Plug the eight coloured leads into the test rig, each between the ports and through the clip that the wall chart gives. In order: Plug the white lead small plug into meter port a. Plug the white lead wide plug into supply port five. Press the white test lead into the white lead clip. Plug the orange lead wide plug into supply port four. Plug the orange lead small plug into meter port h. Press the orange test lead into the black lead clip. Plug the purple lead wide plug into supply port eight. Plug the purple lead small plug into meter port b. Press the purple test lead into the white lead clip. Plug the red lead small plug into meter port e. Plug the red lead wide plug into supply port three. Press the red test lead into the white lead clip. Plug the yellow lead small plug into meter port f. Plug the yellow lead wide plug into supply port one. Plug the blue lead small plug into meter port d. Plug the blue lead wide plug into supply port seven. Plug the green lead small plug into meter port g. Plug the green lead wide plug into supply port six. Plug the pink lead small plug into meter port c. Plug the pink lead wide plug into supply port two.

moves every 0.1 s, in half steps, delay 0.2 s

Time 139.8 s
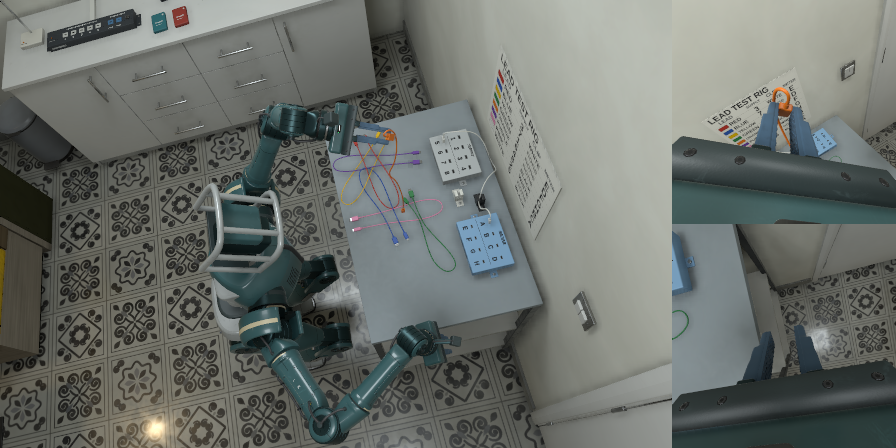C565 R518885318543590509520500402026e439852264 L488762416595531492476554420015e409802460

hold
hold
hold
hold
hold
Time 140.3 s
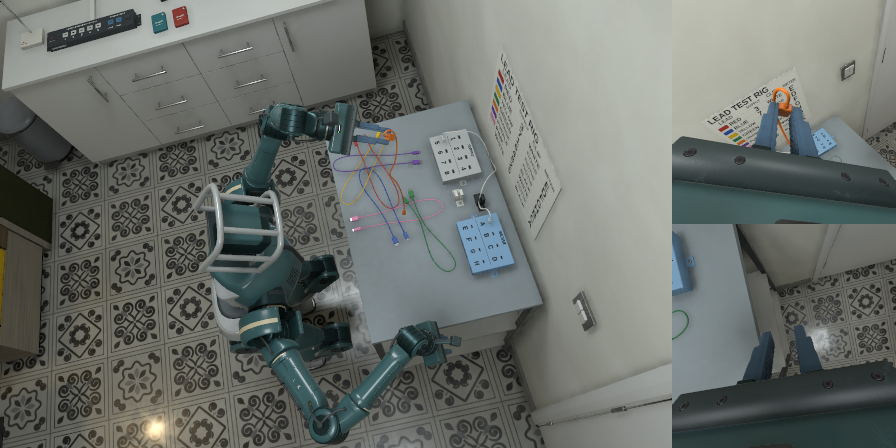C565 R518885318543590509520500402026e439852264 L488762416595531492476554420015e409802460

hold
hold
hold
hold
hold
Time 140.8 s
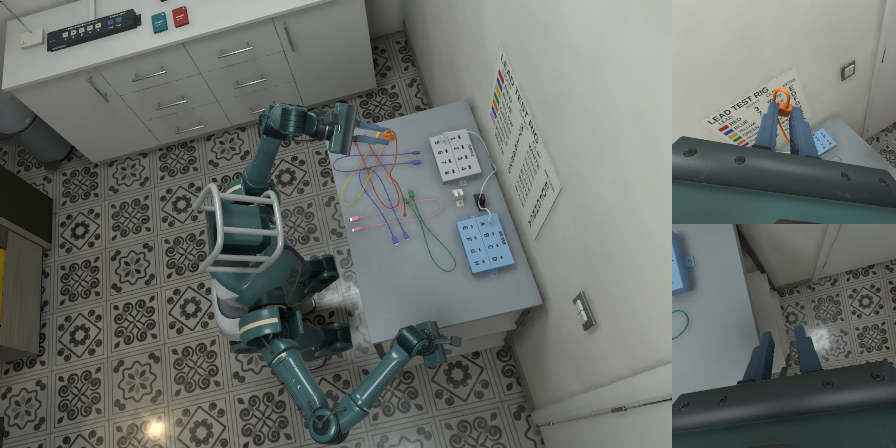C565 R518885318543590509520500402026e439852264 L488762416595531492476554420015e409802460

hold
hold
hold
hold
hold
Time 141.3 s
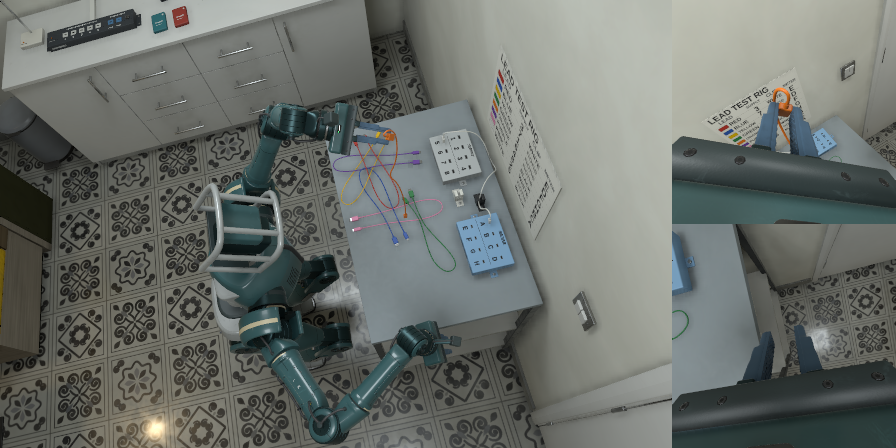C565 R518885318543590509520500402026e439852264 L488762416595531492476554420015e409802460

hold
hold
hold
hold
hold
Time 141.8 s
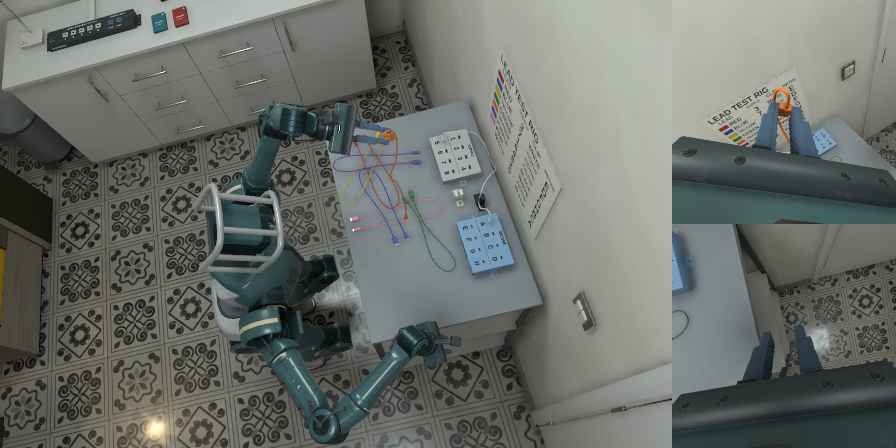C565 R518885318543590509520500402026e439852264 L488762416595531492476554420015e409802460

hold
hold
hold
hold
hold
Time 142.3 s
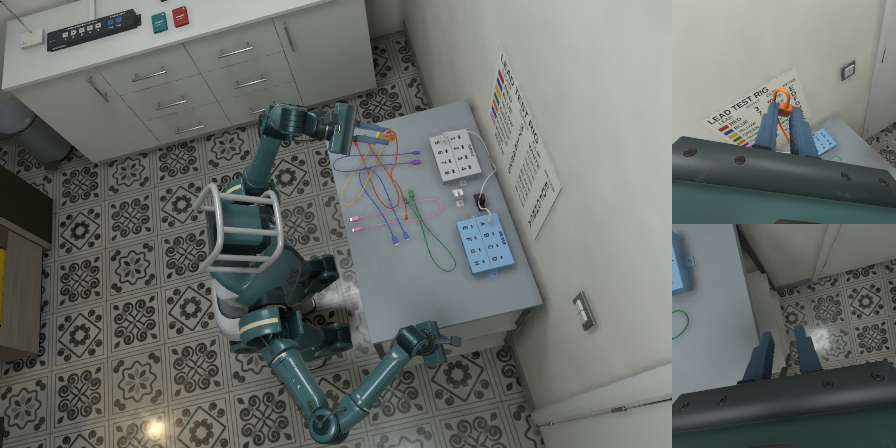C565 R518885318543590509520500402026e439852264 L488762416595531492476554420015e409802460

hold
hold
hold
hold
hold
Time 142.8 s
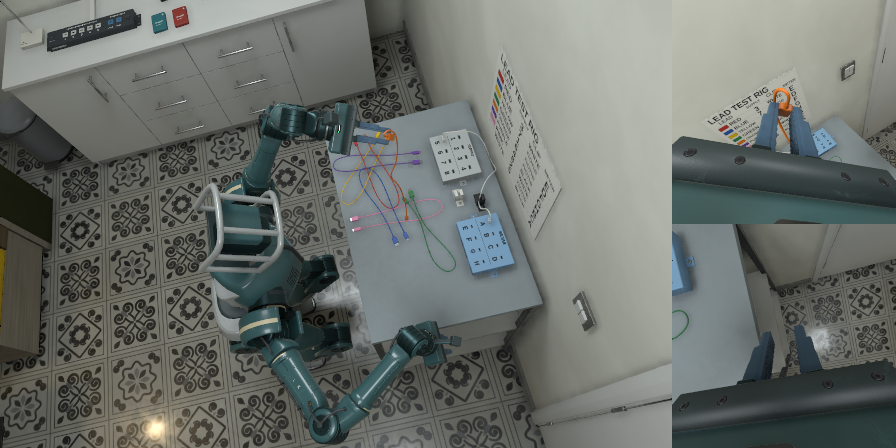C565 R518885318543590509520500402026e439852264 L488762416595531492476554420015e409802460

L499500496
L496502491
L493504482
L491506476
L488506467502502500500
L485508462
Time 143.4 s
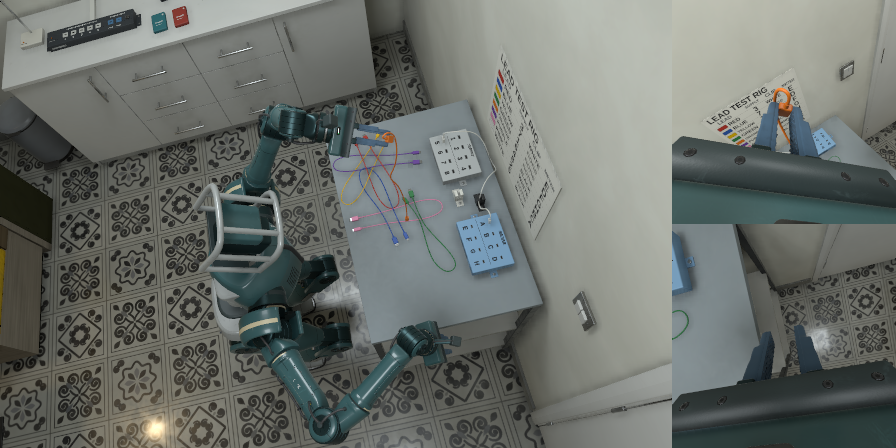C565 R518885318543590509520500402026e439852264 L488762414595531492476554420015e409802459

L486508460
L486508460
L486508460
L486508460
L487508463
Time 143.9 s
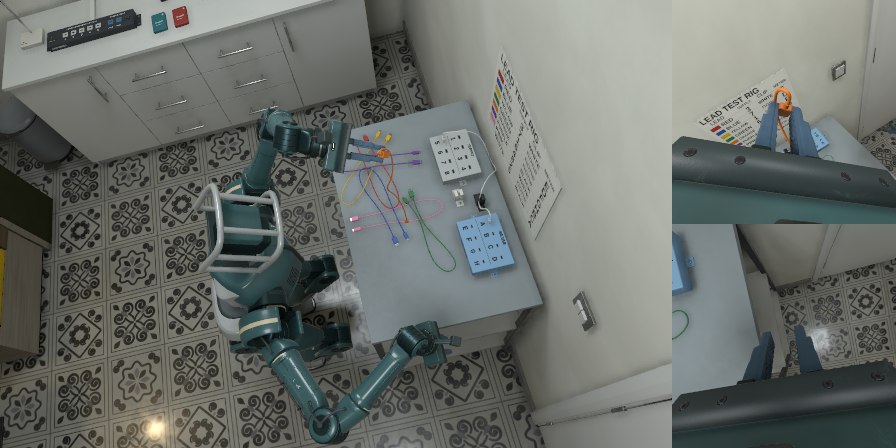C565 R518885318543590509520500402026e439852264 L484764405595531492475555420015e409801456

L488508461
L486508460
L485508462500500502500
L487512465498500502500
L490518469498500502500
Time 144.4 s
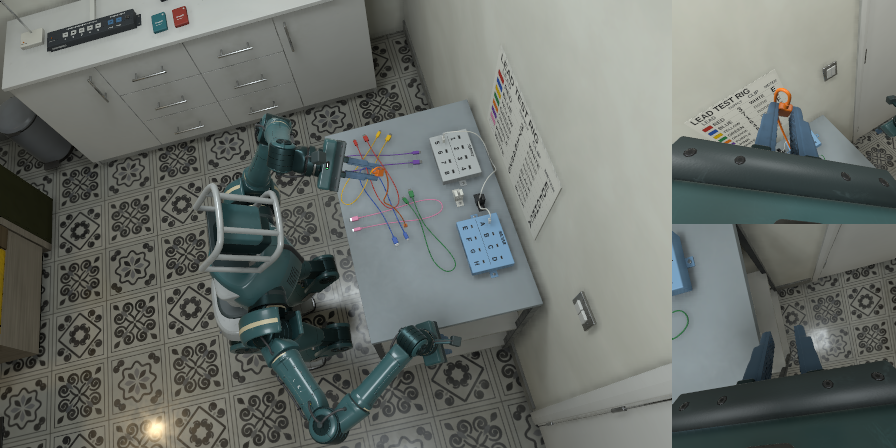C565 R518885318543590509520500402026e439852264 L481766395595531492475555420015e408800451

L492530478495498503500
L495540487493496507500
L498548498490494508500
L505550507490492508500e502506519
L514548519490492508500
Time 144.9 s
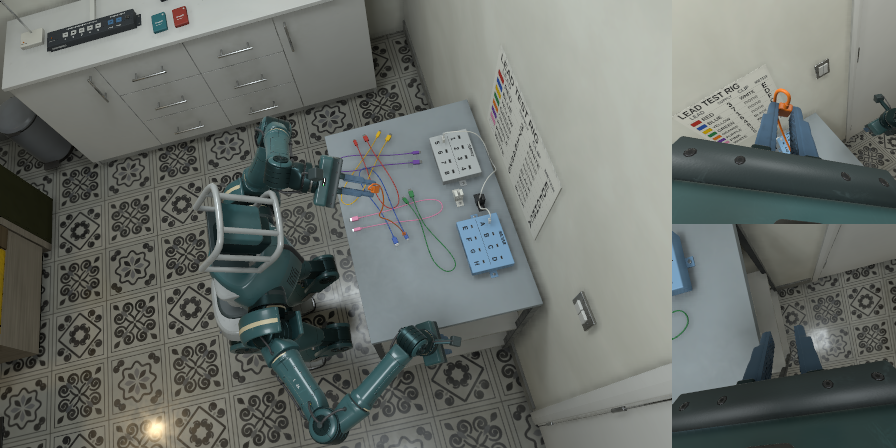C565 R518885318543590509520500402026e439852264 L478772388594533492475551418015e409800449

L522544531490492508500
L537538548490492508500
L550530563490490508500
L562528578488490508500
L566530585488490508500
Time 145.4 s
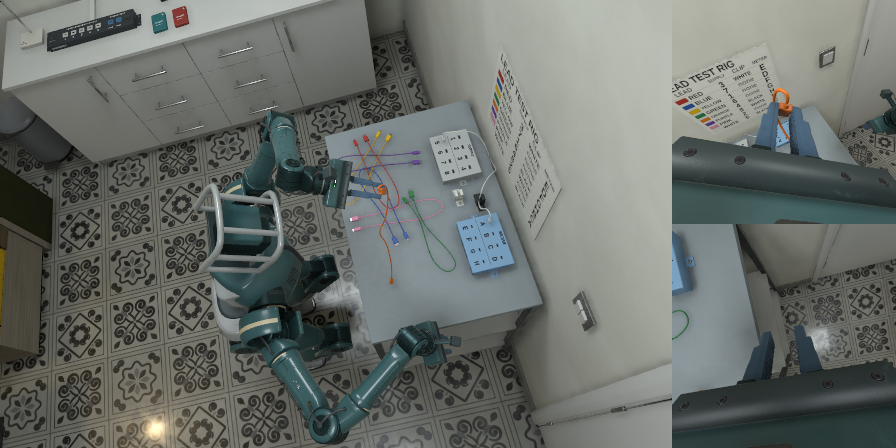C565 R518885318543590509520500402026e439852264 L483784394592539495478542412015e411803456

L570540590490490508500
L568550585491490506500
L563566580491490506500
L556580577491490506500
L545596570491490506500
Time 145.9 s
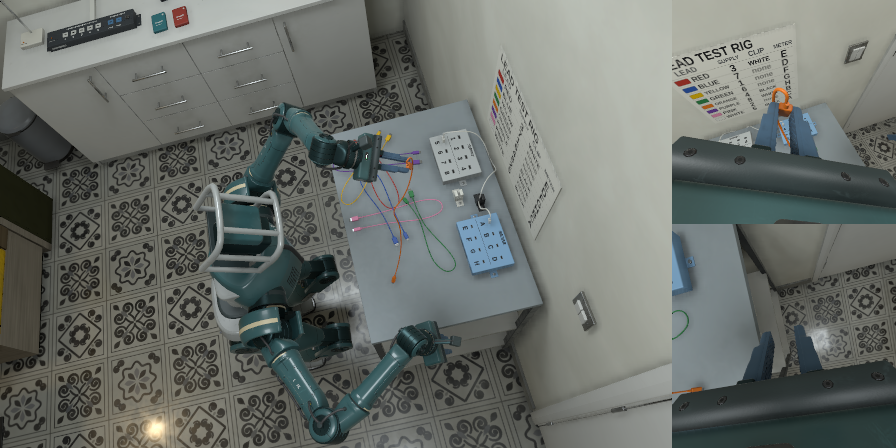C565 R518885318543590509520500402026e439852264 L500794416589546499483532407015e417811468

L536604566491490506500
L524610564491490506500
L515610568491488506500
L506610571491488506500e479550561
L501608574490490508500
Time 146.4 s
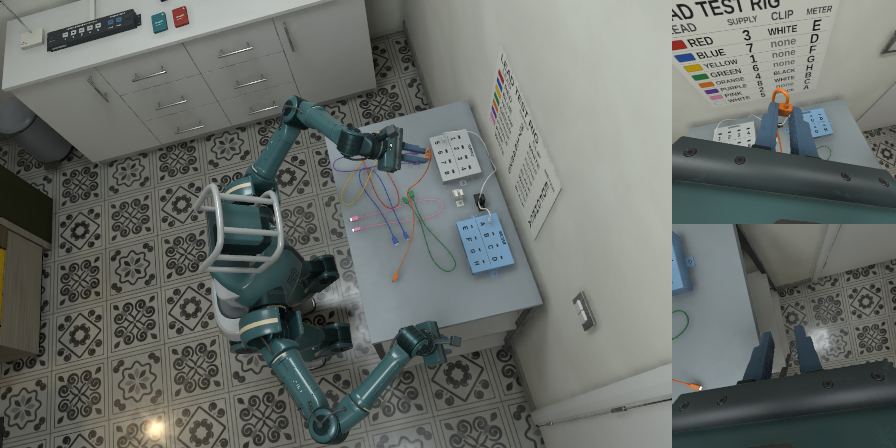C565 R518885318543590509520501402026e439852264 L511819434586550503490523403015e419825483

L497608573490490508500
L496610571491488506500
L496616562493488507500
L496618552493488507500
L504622540491488506500e487546524
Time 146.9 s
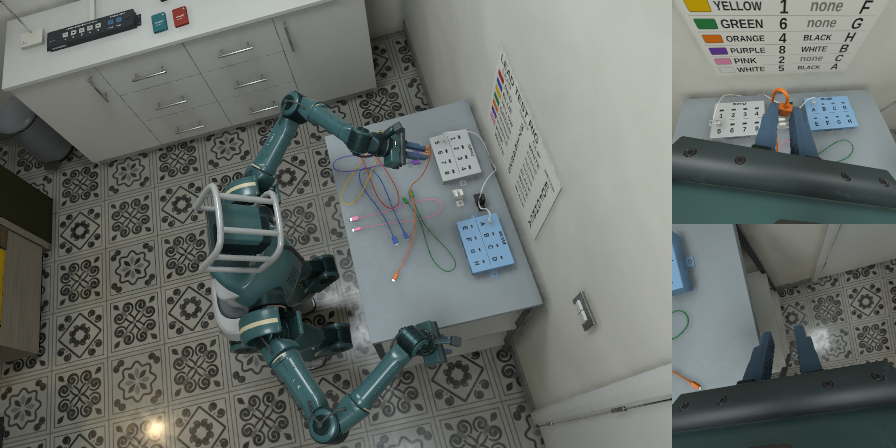C565 R518885318543590509520501402026e439852264 L511848452583556507499514401015e413839498

L514622531491488504500e497542514
L531616527493488505500e514542503
L550608526493488505500e531540490
L571594531491488504500
L587578534491488504500
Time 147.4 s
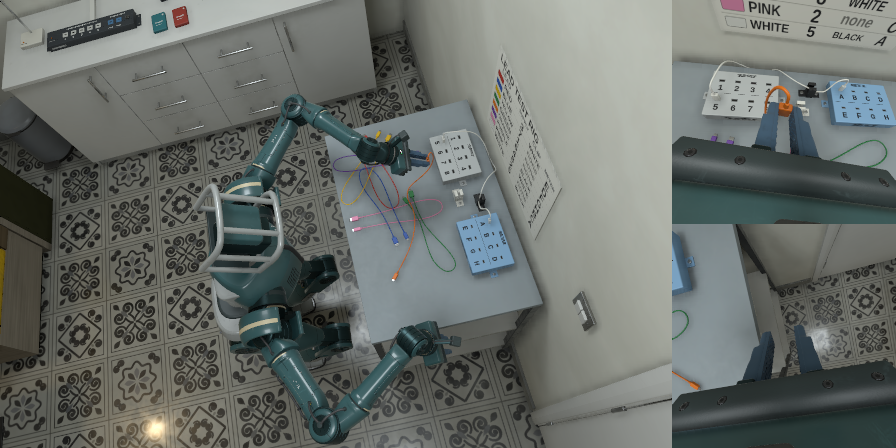C565 R518885318543590509520500402026e439853264 L513879463579560511509507401015e412852503

L598560538493490505500
L601546537495492503500
L591540533
L574538527500496500500
L551536519500498498500
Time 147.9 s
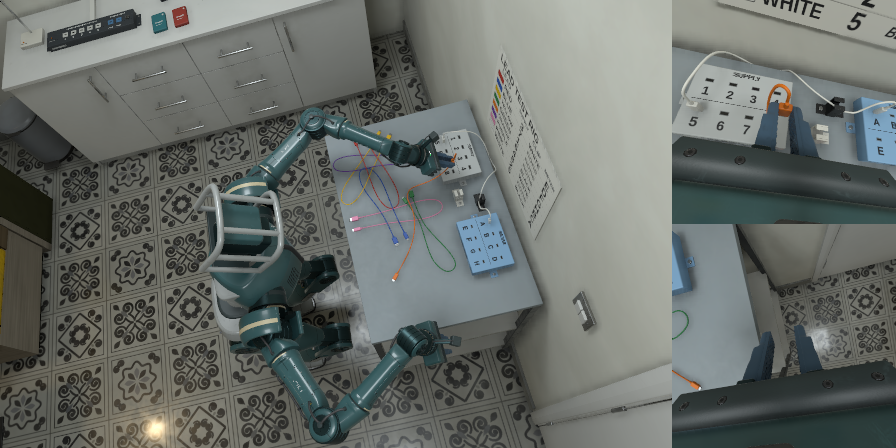C565 R518885318543590509520500402026e439853264 L536898472575565515518501402015e426860494

L533532509
L520524504
L510516502
L504508499
hold
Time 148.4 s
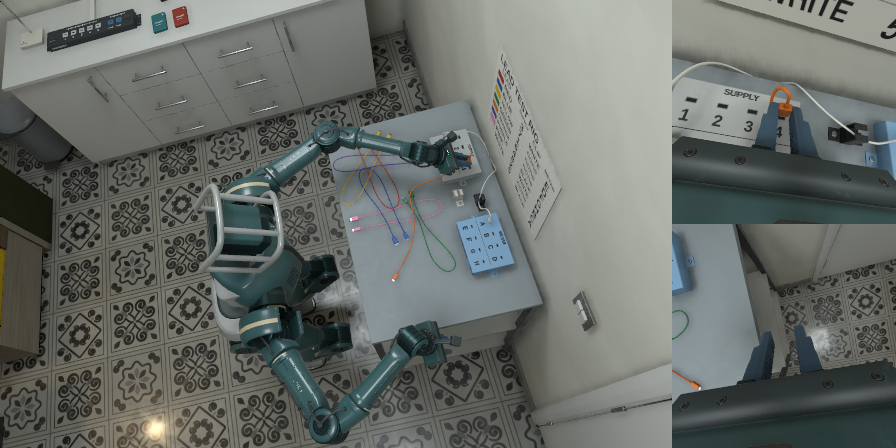C565 R518885318543590509520500402026e439853264 L548907477575564516520501402015e434867485

hold
hold
L498506500
L496512499
L498516500
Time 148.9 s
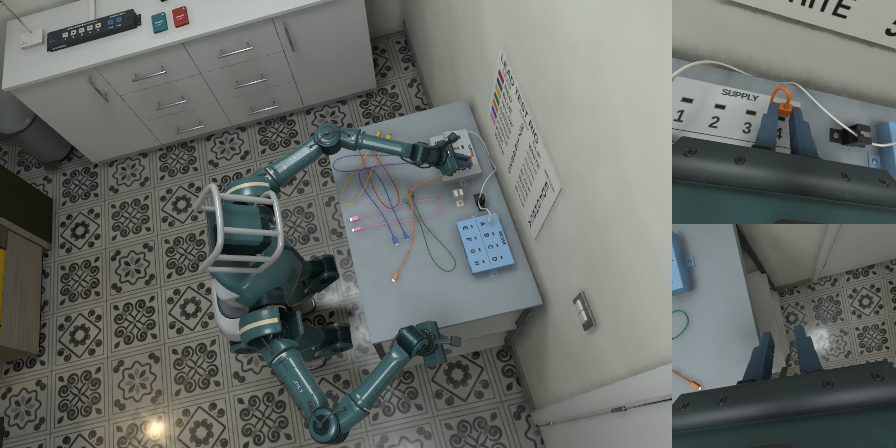C565 R518885318543590509520500402026e439853264 L548909476575564516520501402015e434867484

L500512500
L502512498e503498496
L502512500
L500516500
L500522500
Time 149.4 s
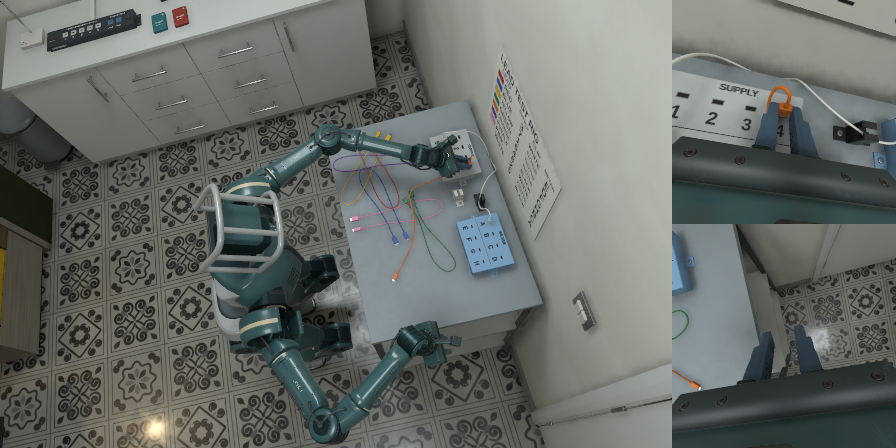C565 R518885318543590509520500402026e439853264 L548912476575564516520501402015e434868484

L500530500
L500538500
L500536500
L500530500
L500520500
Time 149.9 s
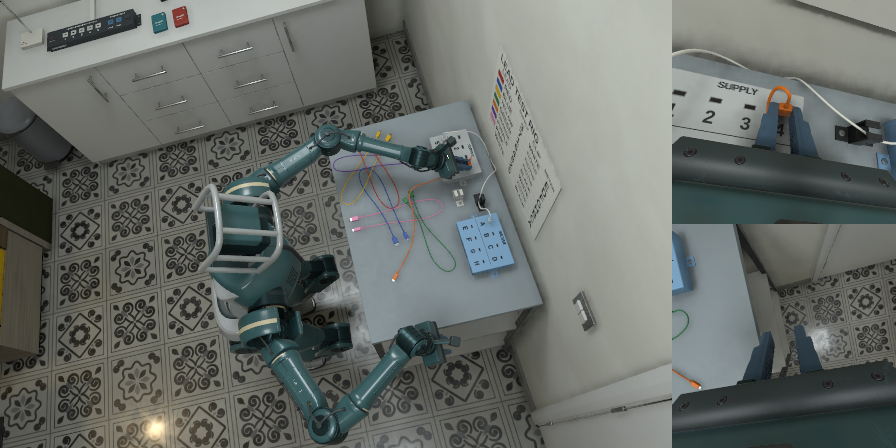C565 R517884317543590509520501402026e439852264 L548913476576562516520501402015e434869484

L500514500
L500506500
L500498500
L500496500
hold
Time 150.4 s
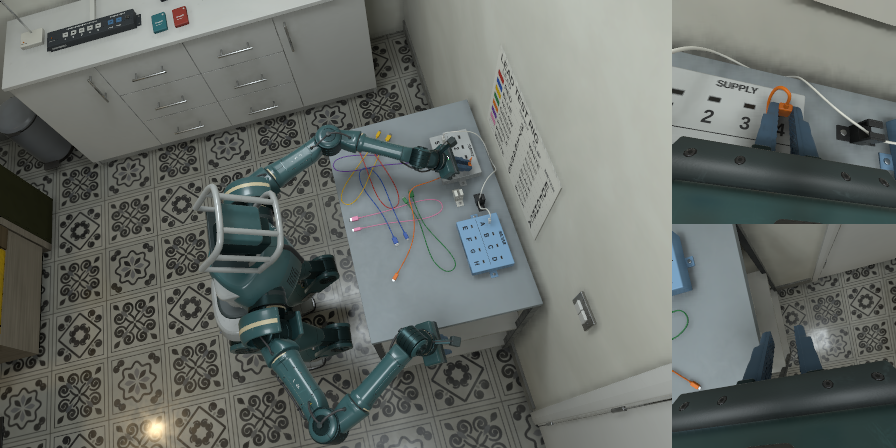C565 R518885317543590509520500402026e439853264 L548914476576563516520501402015e434869484

hold
R494502507495498503500 L500496500500500500510
R488506518491494506500 L500498500500500500509
R481512535482488511500
R474518550476482516500
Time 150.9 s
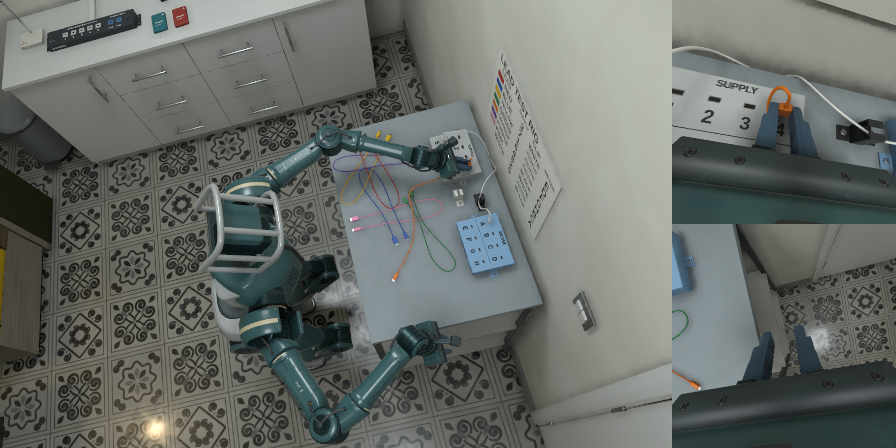C565 R517885318542590508520500402026e439852264 L548914476575565516520501402018e435869484

R465520564469476522500 L494498499
R459522571466474526500 L486488497
R456522577465472530500 L476474497
R456522577467470532500e557468591 L468462496
R456522575469470532500 L458446494
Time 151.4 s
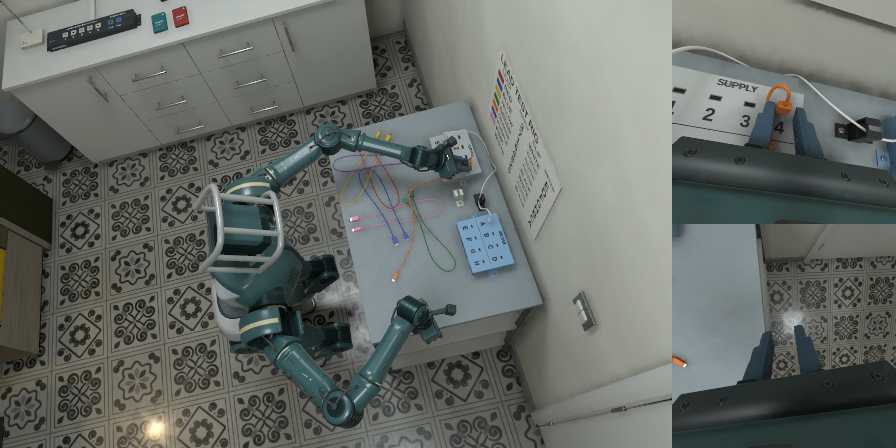C565 R510889332527596493538482409026e450847276 L547913476575565516520501402024e434868485

R458520575469472532500 L450434496500500502505
R456522577470472537500e543484611 L436432503499500506500
R455520579472472537500e529470620 L423438515498500512500
R455518579476472540500e515464626 L407450528496500518500
R458518575478474540500e509478626 L395460536496500522500
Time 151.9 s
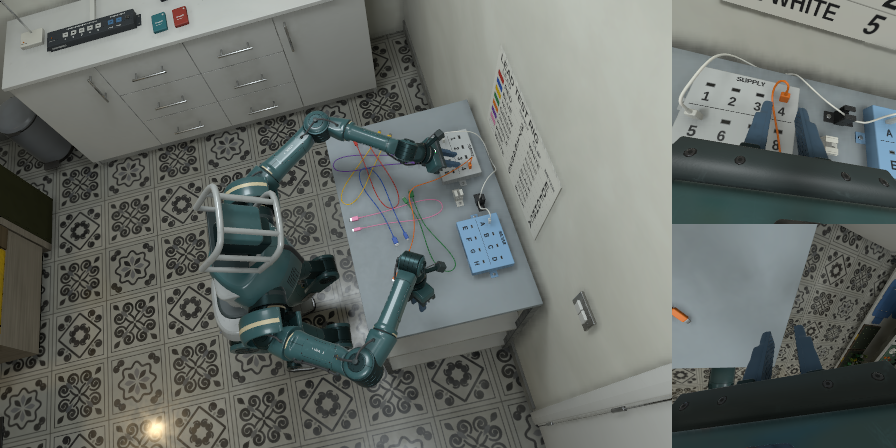C565 R499895352503595469566475429026e463841301 L535899475574566516520501402029e425861494

R461524572480476539500e506498622 L389470543495500525500
R464530566483478535500e504518609 L387476544494500527500
R470540559486482530500 L385480546494500529500
R474550550489488522500 L385480546492500527500
R480556537493492517500 L398482541493500525500
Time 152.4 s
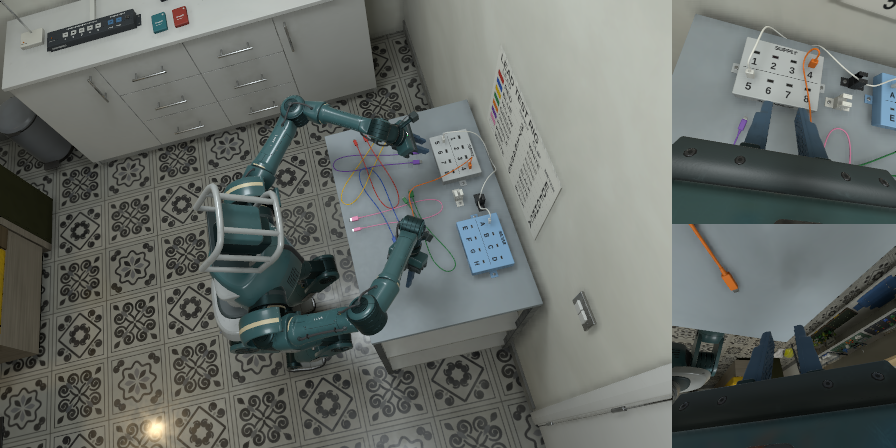C565 R488901371481584449586489451026e466838333 L509889484561578513520501402029e407855506

R486552528496494511500 L416484534496500522500
R492540519499496506500 L440488525497502516500
R494526511499498504500 L460492516498500510500
R497512505 L480498508499500506500
hold
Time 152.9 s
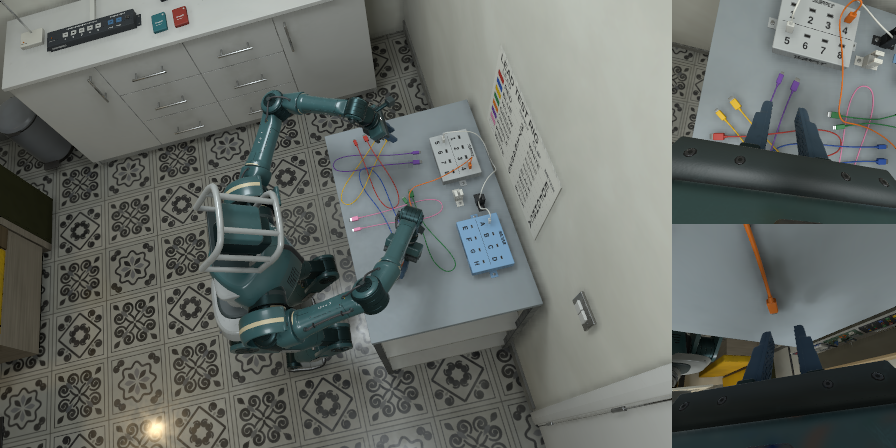C565 R483913381474577442591499458026e467849347 L485884493545589509520500402029e392855512

hold
L500500500
R500500500
R500508502500506500500
R499518504500512500500
R499528506500514500500
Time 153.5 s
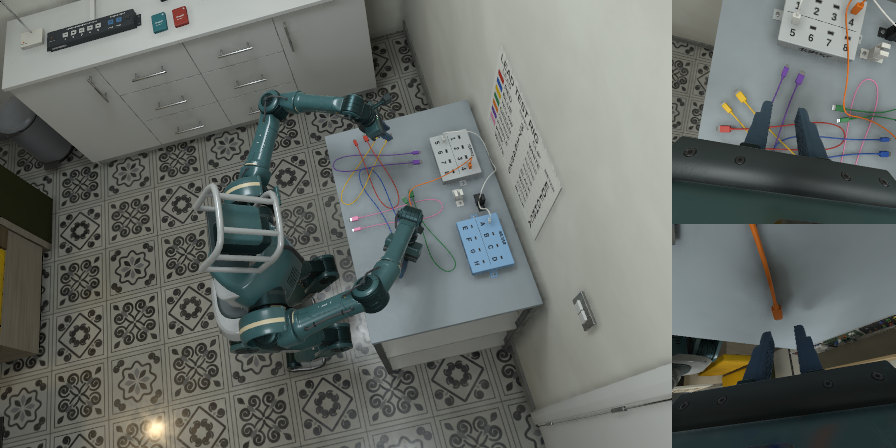C565 R482915381473576441591500458026e467851348 L482884494543590508520500402029e390855513

R499532506500512500500
R499526504500508500500
R500516500
R500508500
hold
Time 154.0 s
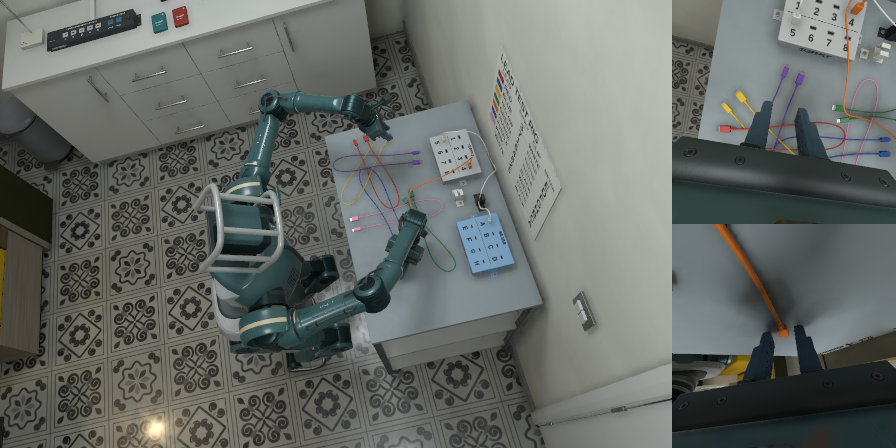C565 R482921383467576444586500449026e468856349 L482884494543590508520500402029e390855513

R500500500
R500500500502500500474
hold
hold
hold
hold
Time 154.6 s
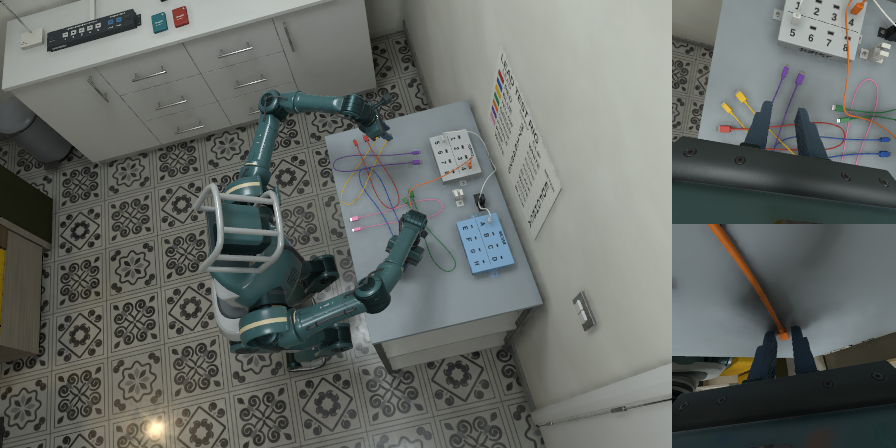C565 R482922382467577445586500449015e468856349 L482884494543590508520500402029e390855513

hold
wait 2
R500492500500500498500
R502482500503500495500
R504460499506502489500
R507440497511504484500
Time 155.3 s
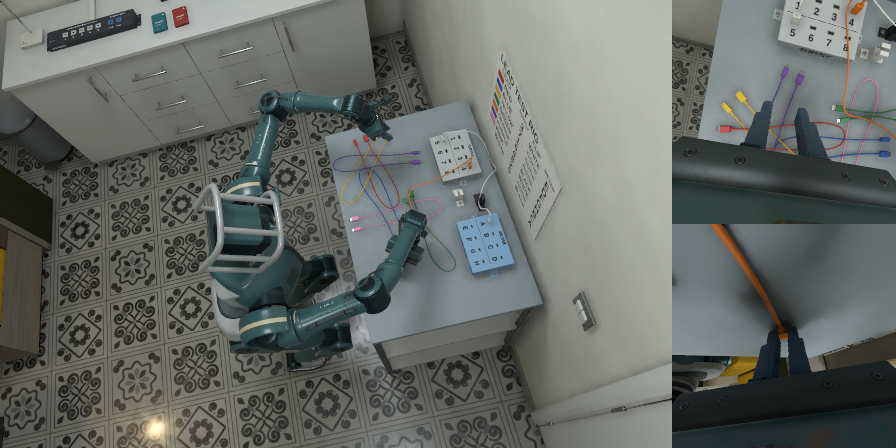C565 R482921382468577445586500449011e468856349 L482884494543590508520500402029e390855513

R515416495517506479500
R522402490520506471500e485416442
R536392483525508466500e477412430
R548390475528510465500
R564396464530510465500
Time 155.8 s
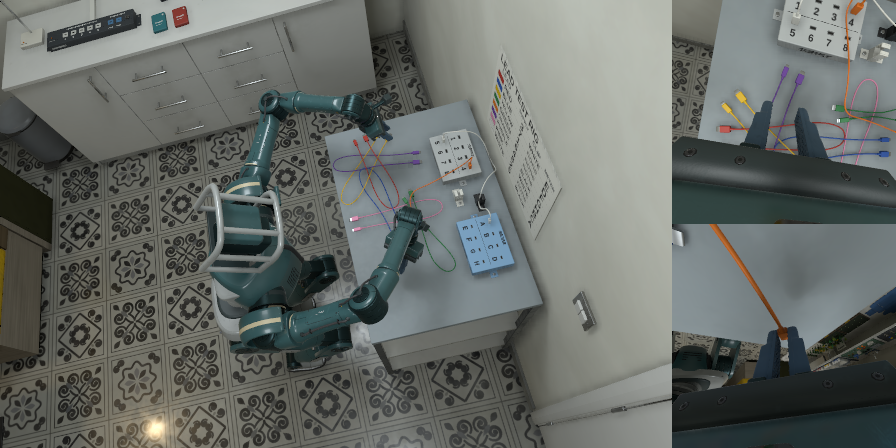C565 R486901381482589457583490445011e466841338 L482884494543590508520499402029e390855513

R576406456531510466500
R588418448531510466500
R597430444531510466500
R608442442531510466500
R614450441533510466500
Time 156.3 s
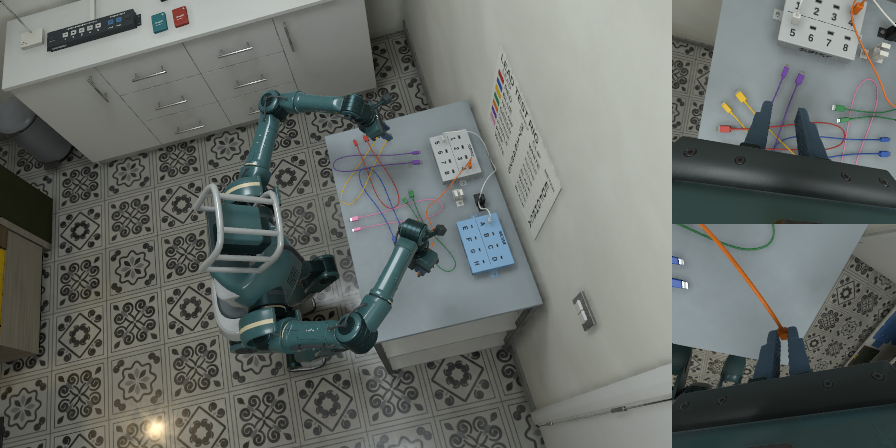C565 R505876370509598484573482434011e460827317 L482884494543590508520499402029e390855513

R618460440535510466500e491514443
R620468441535510466500
R624474443535508468500
R623480445537508469500
R614492452537510469500
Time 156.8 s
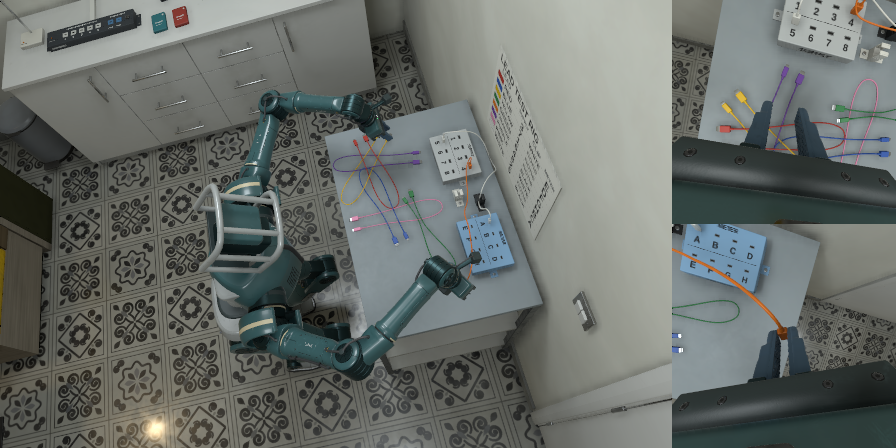C565 R535865354538592512562485423011e458829301 L482884494543590508520499402029e390855513

R598504461537510469500
R573522474534508472500
R548538483531504478500
R524548495524502484500
R508548502516502491500
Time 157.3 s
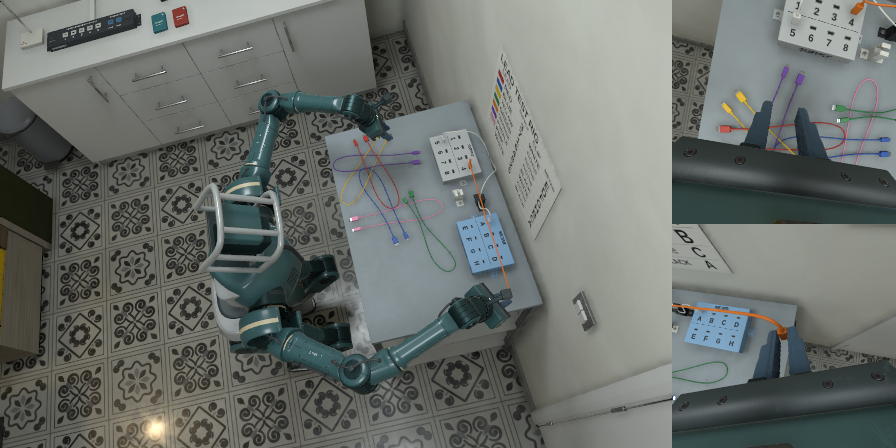C565 R560866344560572534554495416011e460841294 L482884494543590508520499402029e390855513

R501538504507502495500
R500528502502500498500
hold
R498506502
hold
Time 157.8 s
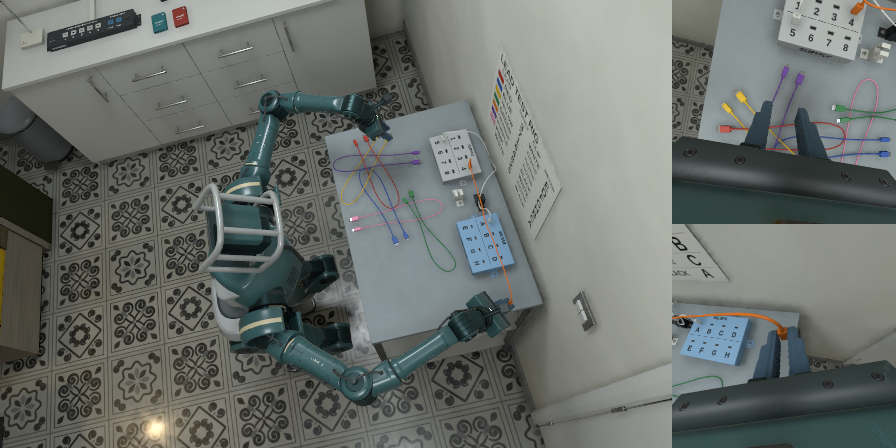C565 R562875344565564540553500415011e459848287 L482884494543590508520499402029e390855513

hold
hold
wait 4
L507500495502506500489e502494498
L515500489502512498500e511494496
L529502479503522496500e520496494
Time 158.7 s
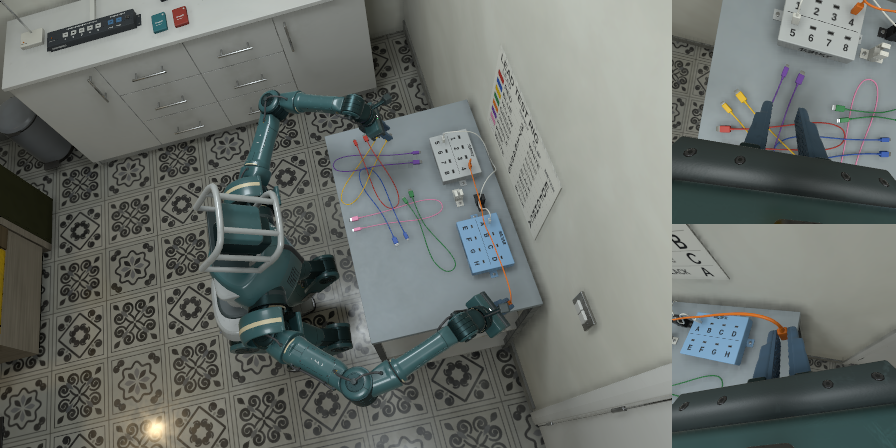C565 R562875344565564540553500415011e459849287 L482884494543590508520500402029e390855513

L540504471503532496500e526494491
L552504464503542495500
L559504459506548491500
L562506457507550487500
L564504456507550485500
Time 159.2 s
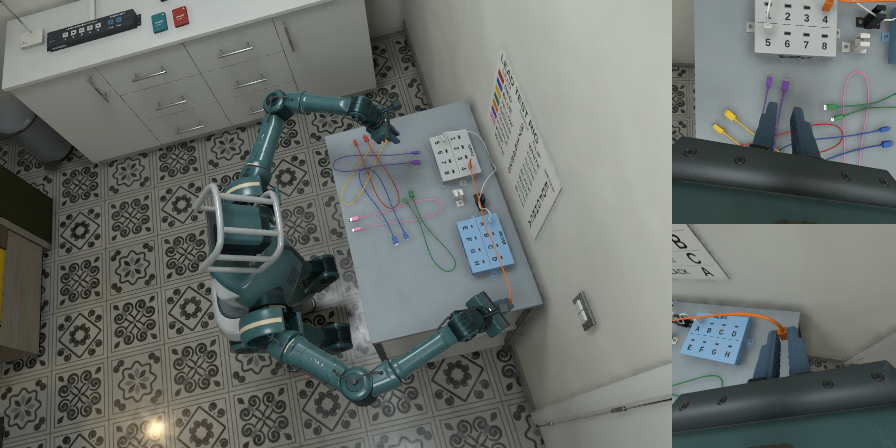C565 R562875344565564540553500415011e459849287 L491884489546589500497502400018e396853511

L564504456507550483500
L564504456510550482500
L564504456510548480500
L564502456511548478500
L564504456511546476500
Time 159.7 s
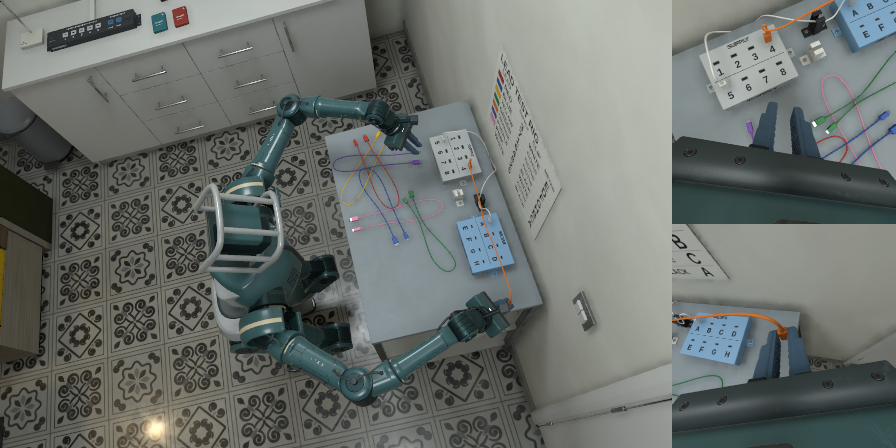C565 R562875344565564540553500415011e459849287 L507886477553583484454512412018e407855506

L564504456511544476500
L562502455511544474500
L562502457514544472500
L562504457515542468500
L562504457515538468500
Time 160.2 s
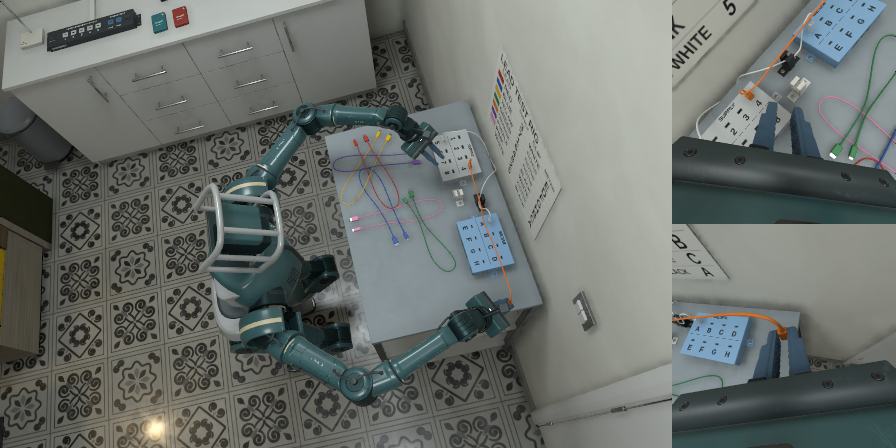C565 R562875344565564540553500415011e459849287 L524886466559574468427532439018e419860499

L559510461512534472500
L552516464511528476500
L545530470508520481500
L535538477507512487500
L526542481504506493500
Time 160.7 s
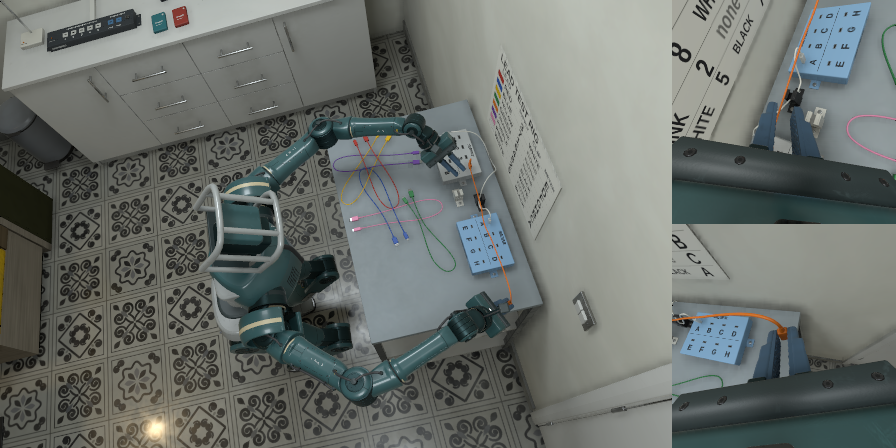C565 R562875344565564540553500415011e459849287 L539889455563563455423556470018e431866488

L519538486
L512530492
L507520495
hold
L502504498
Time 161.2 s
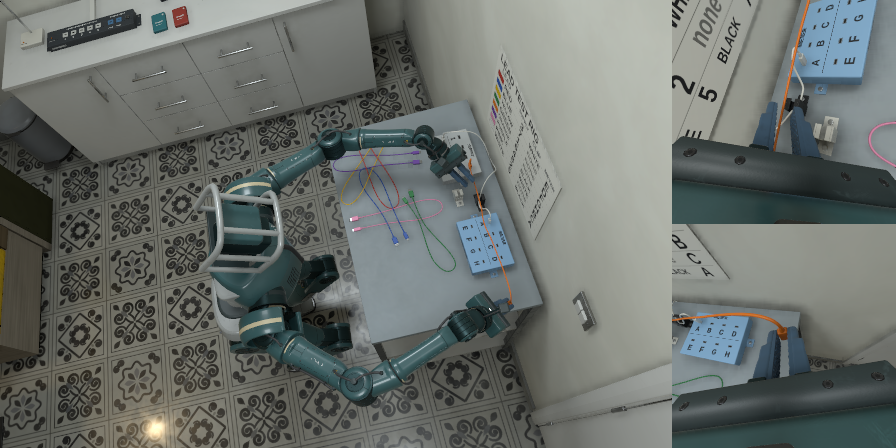C565 R562875344565564540553500415011e459849287 L546898451564561453425561477018e436872481

hold
hold
L505504497
L511510494
L519518487
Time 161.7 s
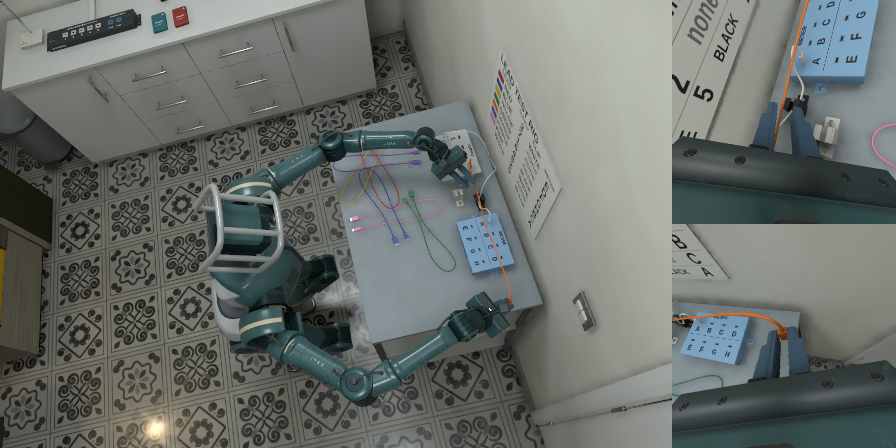C565 R562875344565564540553500415011e459849287 L547899450564560453425562476018e437872480

L524522484498498500500
L519520486
L514514491
R500500500
hold
